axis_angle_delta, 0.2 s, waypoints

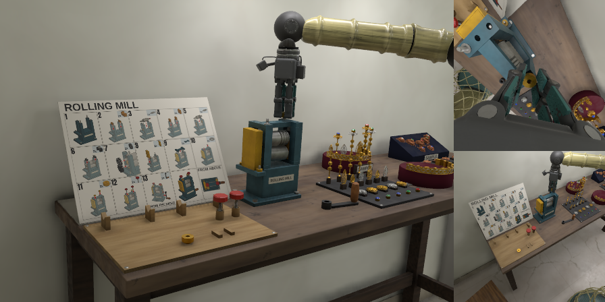R 730 -542 230, 0 0 -100, 7 -100 0, 22. Base. Camera 369 740 400, 37 -90 -22, -92 -39 4

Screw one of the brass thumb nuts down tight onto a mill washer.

position: 0.0 0.0 0.0; rotation: 0.51 -0.17 -0.85 0.1; gripper: 0.0
base: 0.0 0.0 0.0
